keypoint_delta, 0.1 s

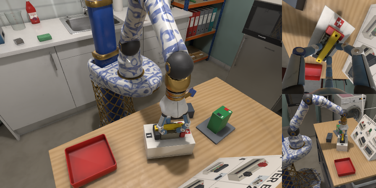R 105 492 383, 1 100 -3, 14 -3 -99, 42, tips 0 -29 147, 25 14 146, -25 15 146. Camera 623, 0 66 75, 100 0 0

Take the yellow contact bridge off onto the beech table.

R501512498497500507498501498t500500500i500501500m500500500
